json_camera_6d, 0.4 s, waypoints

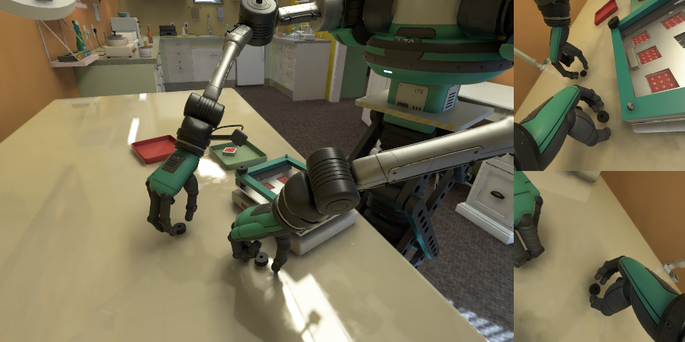R -151 99 559, -1 88 47, -58 38 -72, 30, tips 16 26 123, 23 73 125, 6 69 124, -10 41 64, -22 39 59. L 7 151 491, -1 88 47, 85 25 -46, 42, tips 15 -18 124, 24 -77 125, 7 -73 125, -10 -41 65, -21 -39 59. Base. Camera 380, 1 -88 -47
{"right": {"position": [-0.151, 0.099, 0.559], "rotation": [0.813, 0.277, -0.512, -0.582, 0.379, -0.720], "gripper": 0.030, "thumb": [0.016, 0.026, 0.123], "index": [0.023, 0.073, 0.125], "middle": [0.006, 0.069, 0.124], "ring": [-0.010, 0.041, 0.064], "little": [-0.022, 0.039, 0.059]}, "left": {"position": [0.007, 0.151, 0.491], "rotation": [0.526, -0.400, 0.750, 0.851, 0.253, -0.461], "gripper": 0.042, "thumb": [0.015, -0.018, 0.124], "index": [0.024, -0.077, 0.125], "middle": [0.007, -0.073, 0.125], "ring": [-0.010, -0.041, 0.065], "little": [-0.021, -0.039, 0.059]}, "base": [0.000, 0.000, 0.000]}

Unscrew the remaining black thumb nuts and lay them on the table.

{"right": {"position": [-0.140, 0.039, 0.538], "rotation": [0.454, 0.421, -0.785, -0.891, 0.213, -0.401], "gripper": 0.036, "thumb": [0.015, 0.022, 0.124], "index": [0.023, 0.073, 0.126], "middle": [0.007, 0.072, 0.125], "ring": [-0.010, 0.041, 0.065], "little": [-0.021, 0.039, 0.059]}, "left": {"position": [0.012, 0.114, 0.473], "rotation": [0.567, -0.387, 0.727, 0.823, 0.272, -0.498], "gripper": 0.036, "thumb": [0.015, -0.019, 0.124], "index": [0.024, -0.072, 0.125], "middle": [0.006, -0.073, 0.126], "ring": [-0.010, -0.040, 0.066], "little": [-0.021, -0.039, 0.059]}, "base": [0.000, 0.000, 0.000]}
